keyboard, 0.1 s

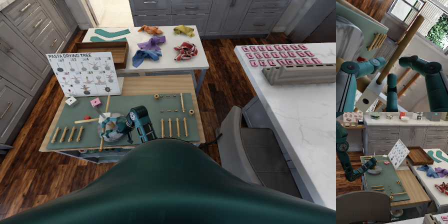R -333 610 242, -95 26 -15, -25 -96 -8, 29, tips 0 -23 153, 20 12 152, -20 12 152. Base. Head -2 60. Camera 764, 0 86 50, 100 0 0

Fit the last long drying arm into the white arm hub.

> d1 s1 x1
